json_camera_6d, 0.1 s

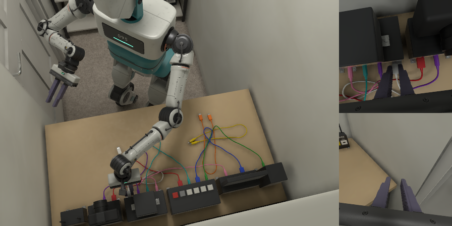R -549 -51 1396, -49 85 17, -84 -52 16, 28. L -182 356 1341, 2 62 79, -97 19 -12, 16. Base. Camera 2255, 5 -37 -93
{"right": {"position": [-0.549, -0.051, 1.396], "rotation": [-0.223, 0.067, -0.972, -0.841, -0.517, 0.158], "gripper": 0.028}, "left": {"position": [-0.182, 0.356, 1.341], "rotation": [0.222, 0.763, -0.606, -0.975, 0.185, -0.124], "gripper": 0.016}, "base": [0.000, 0.000, 0.000]}

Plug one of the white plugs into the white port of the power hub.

{"right": {"position": [-0.549, -0.050, 1.396], "rotation": [-0.223, 0.068, -0.972, -0.841, -0.518, 0.157], "gripper": 0.028}, "left": {"position": [-0.180, 0.367, 1.336], "rotation": [0.224, 0.753, -0.619, -0.975, 0.183, -0.130], "gripper": 0.000}, "base": [0.000, 0.000, 0.000]}
